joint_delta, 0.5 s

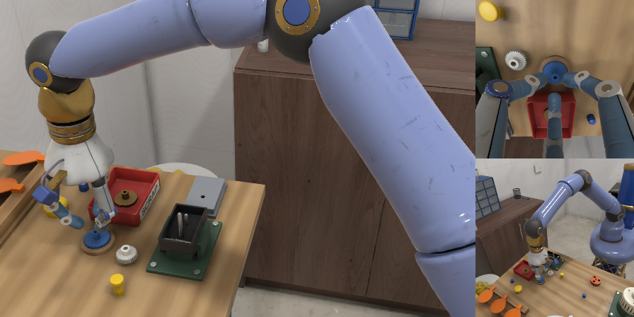R joints 32 44 31 77 -23 65 24, 597 -128 57, 1 1 -100, 92 -39 0, 22, tips 0 -19 147, 17 10 147, -17 9 147. Torso joints 430. Camera 188 353 600, 28 -75 -60, -94 -34 -1

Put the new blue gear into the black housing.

R496518490511494472504501t500501500i500500500m500500500
